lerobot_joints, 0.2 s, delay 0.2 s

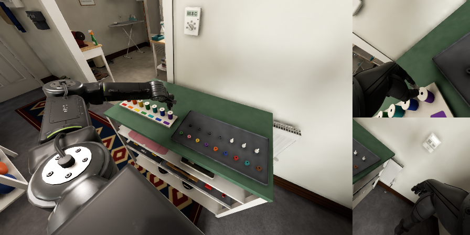R joints -64 76 92 125 87 -81 21, 375 -427 283, 0 0 -100, 100 0 0, 81, tips 13 -10 103, 18 89 104, 3 90 105, -11 90 102, -24 88 86. L joints 83 81 -96 113 49 -56 64, 509 397 106, 4 1 -100, -96 -29 -5, 5, tips 13 -27 105, 13 -50 106, 6 -38 52, -9 -35 47, -18 -35 43. Torso joints 737. Base. Head 38 46. Camera 116 49 559, 55 43 -72, 61 -79 0
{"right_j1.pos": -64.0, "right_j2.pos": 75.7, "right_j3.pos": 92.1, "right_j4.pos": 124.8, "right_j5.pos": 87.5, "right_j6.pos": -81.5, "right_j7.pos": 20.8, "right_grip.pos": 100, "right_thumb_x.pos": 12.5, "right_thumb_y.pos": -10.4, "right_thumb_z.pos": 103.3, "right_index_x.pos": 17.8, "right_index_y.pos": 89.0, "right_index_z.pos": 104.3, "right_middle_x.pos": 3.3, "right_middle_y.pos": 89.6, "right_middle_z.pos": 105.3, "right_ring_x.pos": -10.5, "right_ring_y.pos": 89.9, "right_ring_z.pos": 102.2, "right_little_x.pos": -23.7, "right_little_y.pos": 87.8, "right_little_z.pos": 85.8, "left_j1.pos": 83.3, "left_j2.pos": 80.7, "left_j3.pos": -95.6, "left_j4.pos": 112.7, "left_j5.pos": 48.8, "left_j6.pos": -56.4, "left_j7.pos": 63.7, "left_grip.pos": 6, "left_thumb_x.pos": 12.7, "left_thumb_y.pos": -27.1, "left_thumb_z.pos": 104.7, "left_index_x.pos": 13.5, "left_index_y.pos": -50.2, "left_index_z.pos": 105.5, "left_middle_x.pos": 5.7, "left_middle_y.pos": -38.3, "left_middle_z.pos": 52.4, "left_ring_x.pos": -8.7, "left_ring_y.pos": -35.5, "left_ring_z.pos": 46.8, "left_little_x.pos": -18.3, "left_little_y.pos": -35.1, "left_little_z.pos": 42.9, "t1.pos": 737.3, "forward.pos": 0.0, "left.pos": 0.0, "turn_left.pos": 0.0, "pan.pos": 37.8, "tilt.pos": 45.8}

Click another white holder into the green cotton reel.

{"right_j1.pos": -64.0, "right_j2.pos": 75.8, "right_j3.pos": 92.1, "right_j4.pos": 124.8, "right_j5.pos": 87.4, "right_j6.pos": -81.5, "right_j7.pos": 20.8, "right_grip.pos": 100, "right_thumb_x.pos": 12.5, "right_thumb_y.pos": -10.3, "right_thumb_z.pos": 103.3, "right_index_x.pos": 17.8, "right_index_y.pos": 89.0, "right_index_z.pos": 104.3, "right_middle_x.pos": 3.3, "right_middle_y.pos": 89.6, "right_middle_z.pos": 105.3, "right_ring_x.pos": -10.6, "right_ring_y.pos": 89.9, "right_ring_z.pos": 102.2, "right_little_x.pos": -23.7, "right_little_y.pos": 87.8, "right_little_z.pos": 85.8, "left_j1.pos": 81.3, "left_j2.pos": 89.0, "left_j3.pos": -93.8, "left_j4.pos": 102.1, "left_j5.pos": 56.4, "left_j6.pos": -48.4, "left_j7.pos": 51.7, "left_grip.pos": 0, "left_thumb_x.pos": 13.7, "left_thumb_y.pos": -39.5, "left_thumb_z.pos": 100.4, "left_index_x.pos": 14.9, "left_index_y.pos": -39.0, "left_index_z.pos": 101.8, "left_middle_x.pos": 5.7, "left_middle_y.pos": -37.8, "left_middle_z.pos": 53.1, "left_ring_x.pos": -8.9, "left_ring_y.pos": -35.6, "left_ring_z.pos": 46.6, "left_little_x.pos": -17.9, "left_little_y.pos": -35.1, "left_little_z.pos": 42.8, "t1.pos": 737.3, "forward.pos": 0.0, "left.pos": 0.1, "turn_left.pos": 0.0, "pan.pos": 37.7, "tilt.pos": 45.8}
